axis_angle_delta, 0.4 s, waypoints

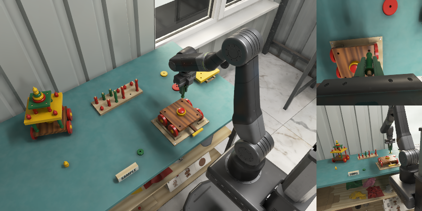R 515 -52 161, 1 0 -100, -6 -100 0, 18. Base. Camera -104 663 1131, 49 -43 -76, -66 -75 0

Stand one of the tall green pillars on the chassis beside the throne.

position: 0.1 0.1 -1.2; rotation: 0.14 0.99 -0.04 0.6; gripper: 1.0
base: 0.0 0.0 0.0
